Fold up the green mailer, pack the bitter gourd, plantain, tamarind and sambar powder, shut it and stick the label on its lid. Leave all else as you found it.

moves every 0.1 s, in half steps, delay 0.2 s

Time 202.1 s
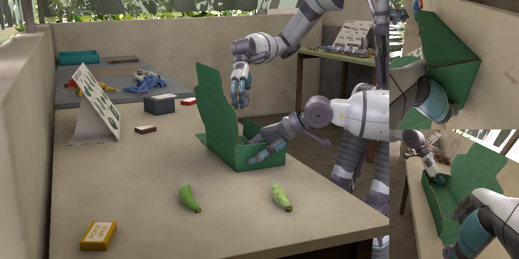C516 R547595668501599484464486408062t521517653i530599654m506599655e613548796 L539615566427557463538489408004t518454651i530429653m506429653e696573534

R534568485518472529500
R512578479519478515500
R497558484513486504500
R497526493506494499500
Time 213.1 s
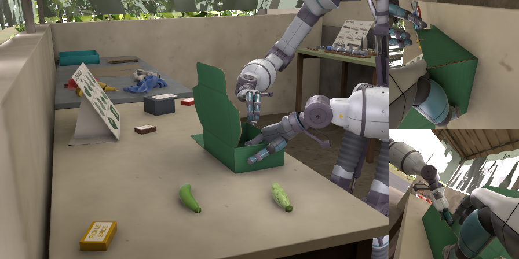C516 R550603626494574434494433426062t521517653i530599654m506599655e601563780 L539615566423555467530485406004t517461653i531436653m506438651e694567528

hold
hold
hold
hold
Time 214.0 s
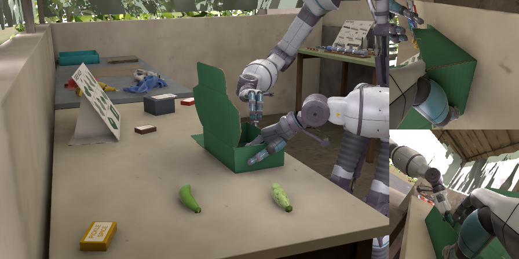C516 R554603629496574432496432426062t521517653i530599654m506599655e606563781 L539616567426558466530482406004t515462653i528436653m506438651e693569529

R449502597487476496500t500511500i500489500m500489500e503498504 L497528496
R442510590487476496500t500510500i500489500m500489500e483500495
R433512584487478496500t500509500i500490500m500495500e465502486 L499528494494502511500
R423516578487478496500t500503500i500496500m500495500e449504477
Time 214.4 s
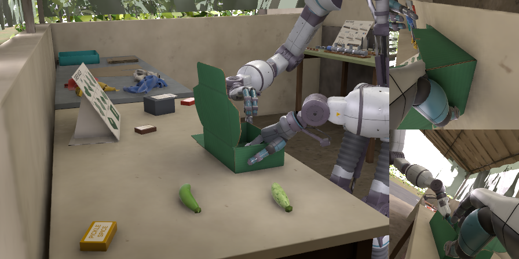C516 R549602647507568427507427433040t521528653i530588654m506588655e613564783 L539616567426557466530482406005t516462653i528436653m506438651e693569529

R418524573489480496500t500503500i500497500m500497500e437506469
R415530565491484498500t500501500m500499500e434506464
R414534559495488497500t500508498i500495499m500497499e433506460
R412540551t500502500i500499500m500499500e435506457
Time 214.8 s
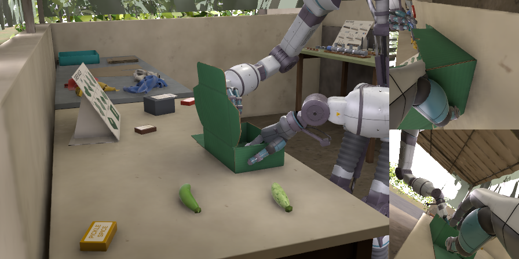C516 R536605664520560422515420442025t522535653i530580654m506580655e604565779 L539616567426557465530481406004t516462653i528436653m506438651e693569529

R416542542t500504499i500498500m500498500e439506459
R446532525502500500500t500498501i500502501m500500501e460502473
hold
R496504499m500501500 L499528496
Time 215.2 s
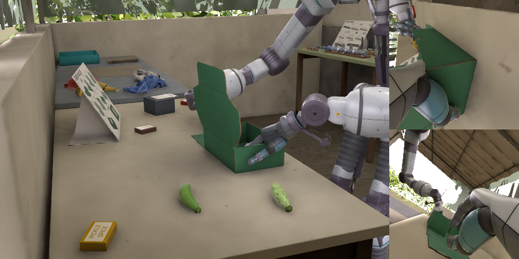C516 R519612676524557422517418446019t521539653i530577654m506579654e592566771 L539616567425557465530481406004t516462653i528436653m506438651e693569529

hold
R495504497
R491510494500498500500
R488516490
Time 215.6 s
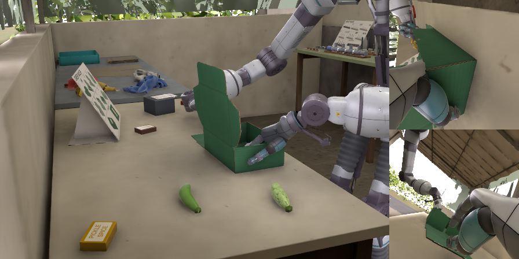C516 R517614677524557422517418445021t521537653i530579655m506579655e590566770 L539616567425557465529482406005t516462653i528436653m506438651e693569529

R486520488500496500500
R486522488
R485520487502496500500
R487520486
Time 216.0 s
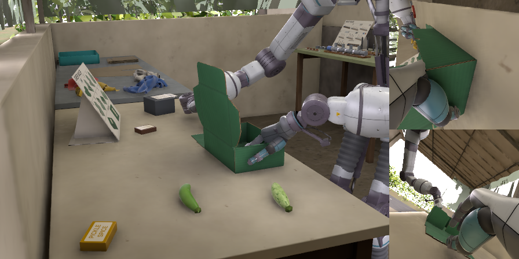C516 R515616676525557422518418446021t521537653i530579655m506579655e587567766 L539616567425557465529481406005t516462653i528436653m506438651e693569529

R494514479
R505510471t498495501
R510506466t498493501
R510506466t498491502
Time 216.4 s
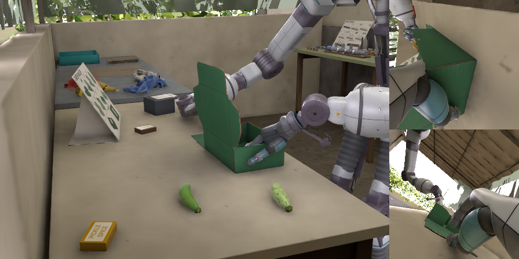C516 R513619673527557423519418446016t523543652i530579655m506579655e584569762 L539616567425557465529481406005t516462653i528436653m506438651e693569529

R507506474t499491502
Rt498492502
hold
Rt499494501
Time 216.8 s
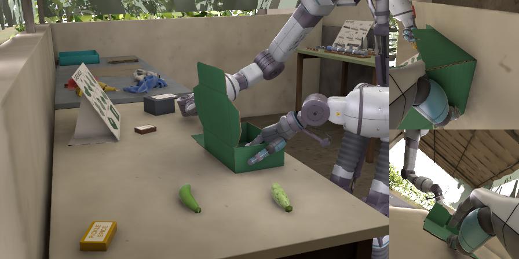C516 R515618670526559423519419444020t521538653i530579655m506579655e585569762 L539616566425557465529481406005t516462653i528436653m506438651e693568529

hold
R504516481
R504514481
R504508481
R503500483e499502496
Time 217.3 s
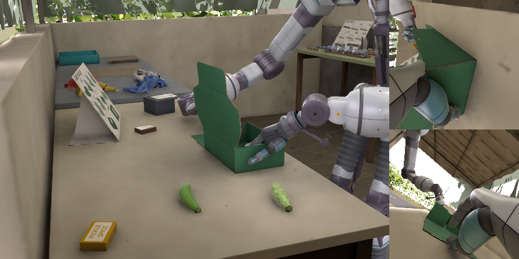C516 R515617670526559424519419444021t521537653i530579655m506579655e585569762 L539616566425557465529481406005t516462653i528436653m506438651e693568529

R503496483
R503492483t500498501
R503490485t499501501
R503486485t500505500
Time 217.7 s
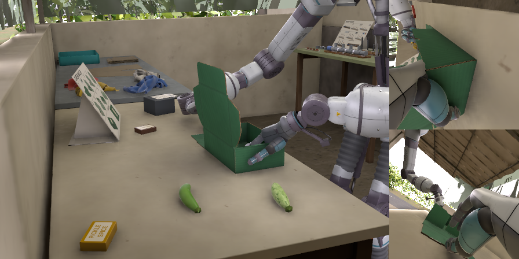C516 R515616669526559424519419444028t521531654i530579655m506579655e585568763 L539616566425557465529481406005t516462653i528436653m506438651e693568529

R503480483t500509499
R503476481t501514498
R506478477t501517497
R509480472t501519497
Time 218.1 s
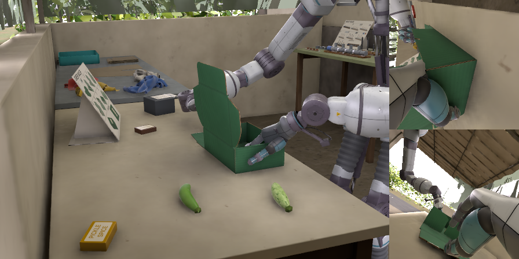C516 R515612668526559424519419444034t520524655i530579655m506579655e586568765 L539616566425557465530481406005t516462653i528436653m506438651e693569529

R512480465500500500500t502521496 L498528498
R514480457504500499500t502521496e499496506
R519482450504500501500t502519495 L496528503496502511500
R522488443506500501500t502511497
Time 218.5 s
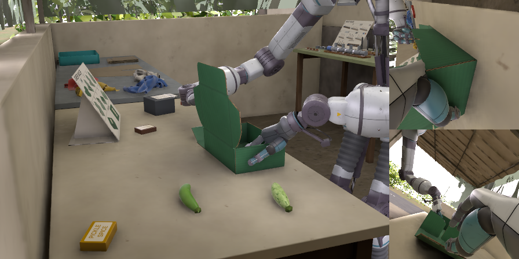C516 R516606665525562425520421442025t521533654i530579655m506579655e586566767 L539616566425557465529481406005t516463653i528437653m506439651e693568529

R520490443509500502500t502500500
R520490443511500502500t502493503
R520498443511500504500t501489504e489496498
R520506443511500504500t501485505
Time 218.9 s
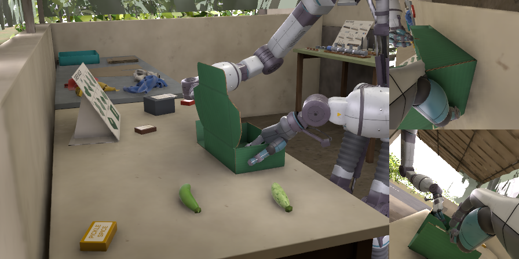C516 R520602655524567430522426436004t522554648i530579655m506579655e585564769 L539616566425556465530481406005t516463653i528437653m506439651e693568529

R518516446507500503500t501482505
R514522455t501480506
R501508494t501477506
R485490538t500475506
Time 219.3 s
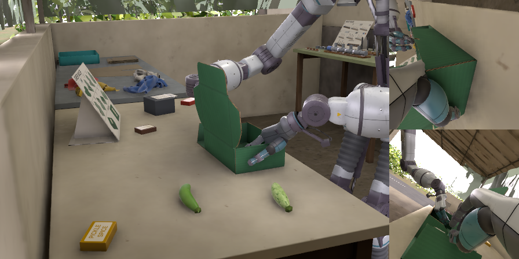C516 R524602644523572434524431432007t522552649i530579655m506579655e583564767 L539616566425556465530481406005t516463653i528437653m506439651e693568529

R475486570t500473506e499468539
R471498581t500474505
R467524584498500498500t500475504
R466544580493500495500t500491501
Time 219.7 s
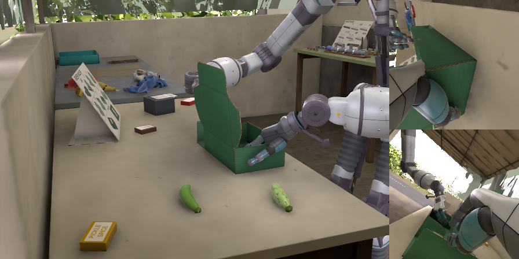C516 R521598652522572434524430432018t522541653i530579655m506579655e583562770 L539616566425556465530481406005t516463653i528437653m506439651e693568529

R468552575489500494500t499508499
R472556566484500493500t499514498e502520479
R482564542480500492500t499513498e499530464
R491562516480498492500t500507498
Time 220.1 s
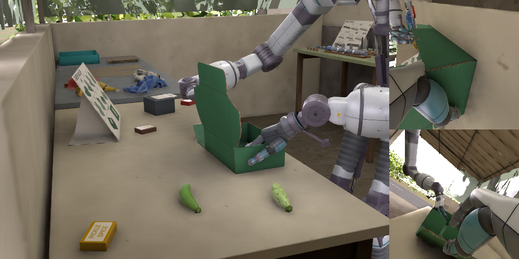C516 R515606669524567430522426437031t522527655i530579655m506579655e585562772 L539616566425556465529481406005t516463653i528437653m506439651e693568529

R498544500
R497518496498500498500
hold
hold
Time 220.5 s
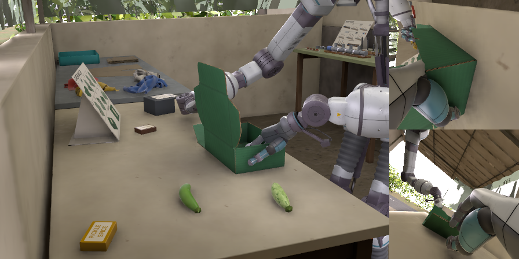C516 R514615672527558423519418446022t521537653i530579655m506579655e585568764 L539616566425556465529481406005t516463653i528437653m506439651e693568529

R496504501500500500500
hold
R498510500t500502500i500497500m500497500
R500518500m500499500
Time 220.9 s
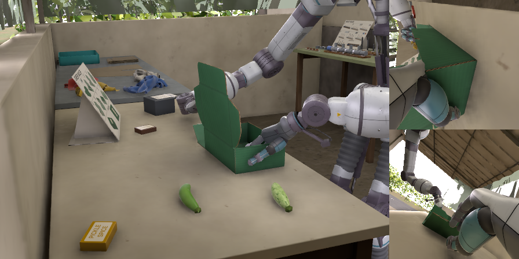C516 R514615672527558423519418446021t521537653i530579655m506579655e585568764 L539616566425556465529481406005t516463653i528437653m506439651e693568529

R505520485t501508498i500493498m500497499
R513514461t500501500i500499500m500498500
R517508442t500498500i500503500m500501500
R521506437t499495501i500505501m500503501e510514488
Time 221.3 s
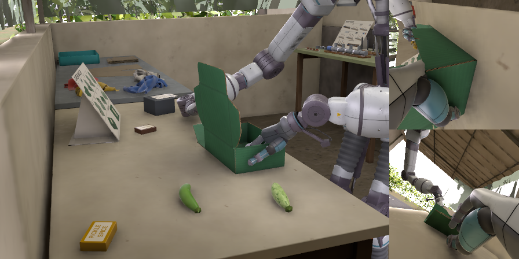C516 R515618670527557423519418446013t522541652i530574654m506577654e585569763 L539616566425556465529481406005t516463653i528437653m506439651e693568529

R517504440t499494501i500506500m500506500e508512488
R516504444t499490501i500506500m500508500e508512486
R515504448t499489501m500508500e509514484
R514506455500502498500t500489501e508512486
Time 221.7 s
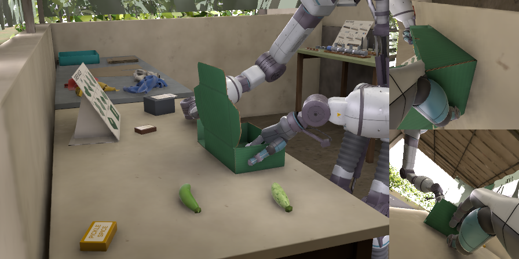C516 R519618658527558423519418445019t522540652i530579654m506580654e587572760 L539616566425556465529481406005t516463653i528437653m506439651e693568529

R513508459t500489501m500501500
R511510461i500504501m500499500
R508506470500500500500t500489502m500497500
R504496481t500493502i500502501m500501500
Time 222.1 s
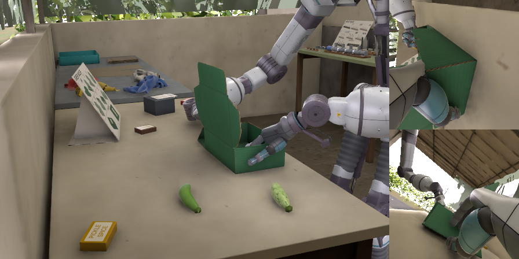C516 R522617650527558423518418445027t521536652i530581654m506586654e588574757 L539616566425556465529481406005t516463653i528437653m506439651e693568529

R505490483500500500500t500502501i500498500m500500499
R504484481502500502500t501508499i500496499
R506476477509500502500m500499500
R507468470515500505500t501512498
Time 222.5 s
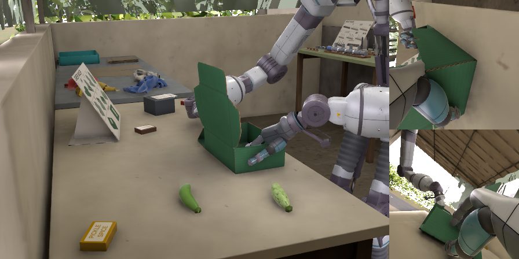C516 R522615649526559424519420444036t521526654i530582655m506585654e588573758 L539616566425556465529481406005t516463653i528437653m506439651e693568528

R510466466520500506500
R513468461522500508500e477466527
R513474461522500506500e472466524
R511482463520500506500t501503500i500502500
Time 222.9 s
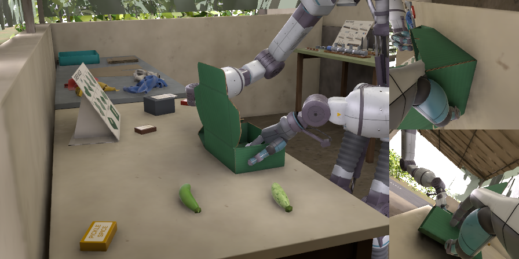C516 R523608645523570433523429433031t521531653i530580654m506584654e586568764 L539616566425556465529481406005t516463653i528437653m506439651e693568528

R506490466513500504500t500494501i500507501m500504500
R500488465507500503500t500489501i500512501m500508500
R495490464t500488501i500513501
R492494461496500499500t500491500i500510500
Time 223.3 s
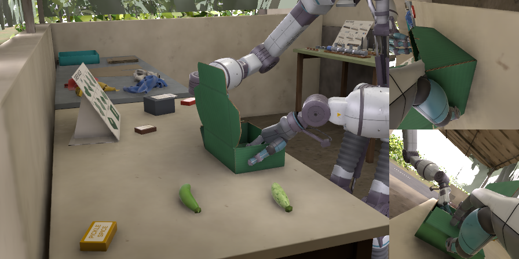C516 R525604639520579442526439425033t522531653i530584654m506586654e580562767 L539616566425556465529481406005t516463653i528437653m506439651e693568529

R489498463491500498500t500495500i500506500
R488502468491500496500i500502500
R485502476493500497500i500498500
Rt499506499
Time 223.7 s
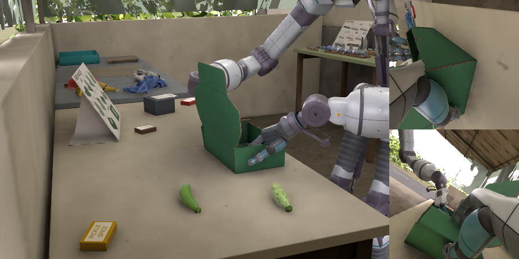C516 R524602632520577440525437427054t522519653i530596655m506592654e578565762 L539616566425556465529481406005t516463653i528437653m506439651e693568529

R495504495t500512499i500495499m500498500
Rt500517498i500493499m500496500
Rt501517498i500493499m500496499
Rt500507499i500498500m500499500
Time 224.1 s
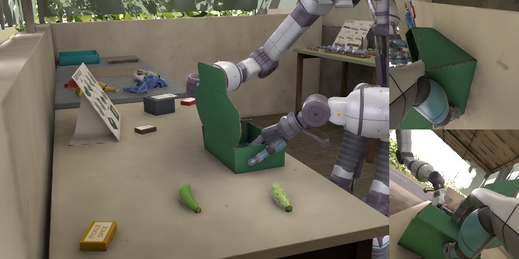C516 R523602629521576438525435428048t522523653i530592654m506592654e577567759 L539616566425556465529481406005t516463653i528437653m506439651e693568529

Rt500502500m500498500
Ri500500501m500497500
Ri500499500
R496508491511500504500t500499500i500499500m500499500
R492512479522500510500t499498500i500501500
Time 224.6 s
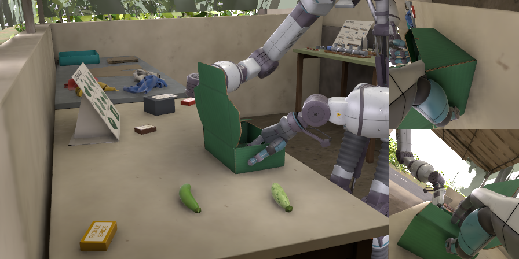C516 R523602629521576438525435428036t522532652i530589654m506589654e577567759 L539616566425556465529481406005t516463653i528437653m506439651e693568529

R488512470530502519500t499494501i500503501m500503501e454462503
R484514468531504525500i500502501m500502501
R484514470528504529500i500501500
R487518474524504532500t500501500i500499500
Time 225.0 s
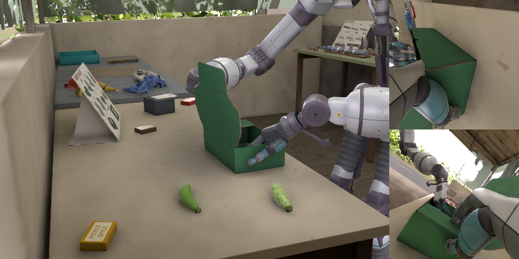C516 R522604626515584449529446421039t522529653i530589654m506588654e572563759 L539616566425556465529481406005t516463653i528437653m506439651e693568529

R490520480519504535500t501506499i500496499m500498499
R491520485517506535500t501509499i500495499
R495520493512506532500m500498499
R497518496509506527500
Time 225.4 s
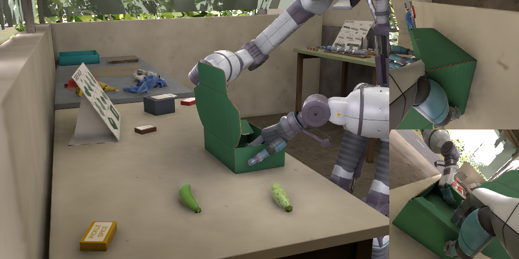C516 R519607622494593464536469412043t522526653i530590655m506590655e565557758 L539616566425556465529481406005t516463653i528437653m506439651e693568529

R500518500506504523500t499503500i500496500
R500518500508506523500t499503499i500496500m500499500
R500518500508506523500t499504499i500496500m500498500
R500516500508506521500t500506499i500496499m500497500
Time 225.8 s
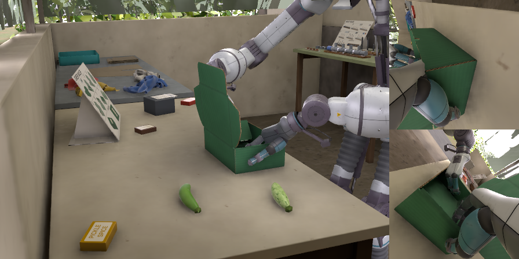C516 R518610622473592472537483409034t522532653i530586654m506588654e566556760 L539616566425556465529481406005t516463653i528437653m506439651e693568529

R498514502506506521500t501506499i500496499m500497500
R498512502506506519500t501506499i500495499m500497500
R496514503504506520500t501506499i500495499m500497499
R496514503504506520500t501506499i500494499
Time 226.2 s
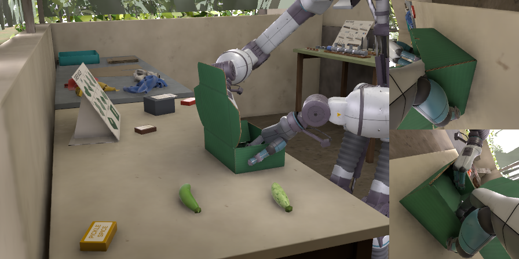C516 R518612622458588478535494407027t521536652i530583654m506585654e568558761 L539616566425556465529481406005t516463653i528437653m506439651e693568529

R497514507502506520500t501506499i500493499m500498500
R495514507500506520500t501506499i500492499m500498500
R492520510490502520500t501507498i500491498m500497500
R490522510479498518500t501507498i500489498m500497499
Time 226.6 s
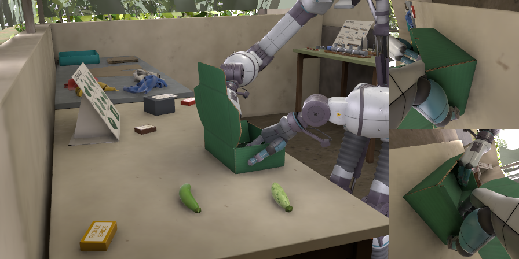C516 R518613623446582482532500405022t521540652i530582653m506582653e573561762 L539616566425556465529481406005t516463653i528437653m506439651e693568529

R490520510482498514500t501508498m500497499
R489516506491500506500i500489498
Rt502507498i499489497m500497499
Rt502508498i499488497m500497500
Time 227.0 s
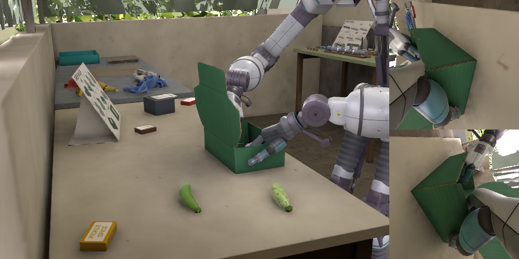C516 R518614624436572473532493405014t521544650i530579654m506579653e580562767 L539616566425556465529481406005t516463653i528437653m506439651e693568529

Rt502510498i499488497m500496500
Rt503511497i500487496
Rt503512497i500486496m500496499
Rt503514496i500485495m500495498
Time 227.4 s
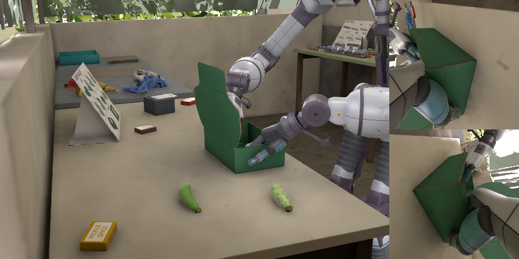C516 R518614624436572472532492406012t521545651i529578654m506577653e581563767 L539616566425556465529481406005t516463653i528437653m506439651e693568529

R490512502503500506500m500494498
R489514504507502513500t504514495i499485495
R491520504508502521500
R491524504508502523500
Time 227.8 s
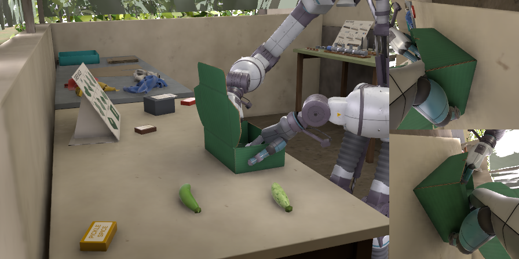C516 R518614624435571473532493406009t521547651i530577653m506576653e581563767 L539616566425556465529481406005t516463653i528437653m506439651e693568529

R492530502508500523500
R492534502510500522500
R494540501510500522500t503514496i501490497
R492550502510500522500
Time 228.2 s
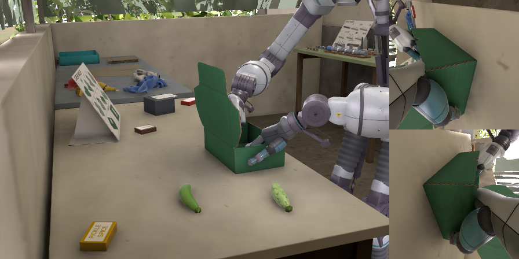C516 R517616625425561476532502405004t520549650i529573652m506574652e588568766 L539616566425556465529481406005t516463653i528437653m506439651e693568529

R490556502512498520500
R490558502512498520500t504516495i500488497m500497500
R489556504508496521500
hold
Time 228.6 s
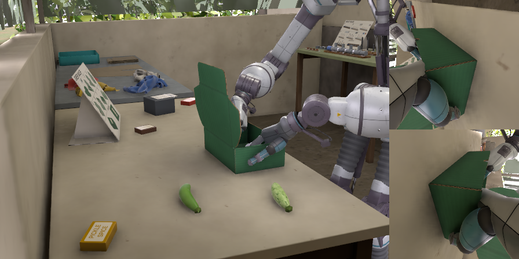C516 R518617625421558482531513406005t518547651i530572652m506572652e590571762 L539616566425556465529481406005t516463653i528437653m506439651e692568529

Rt506521493i499488496m500497499
hold
hold
Rt504511497i501494498m500499500
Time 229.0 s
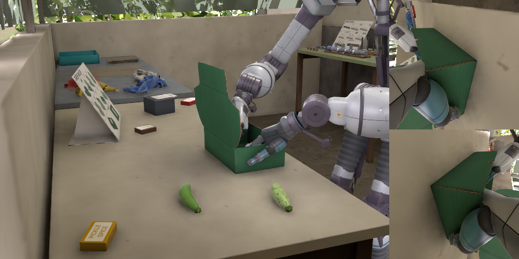C516 R518618624421560486531519407005t517545652i530572653m506570652e589572760 L539616566425557465529481406005t516463653i528437653m506439651e692568529

Rt501500500i501500500m500501500
Rt500499500i501501500
Rm500502500
Rt501501499i500501500
Rt501500499i500502500m500502500
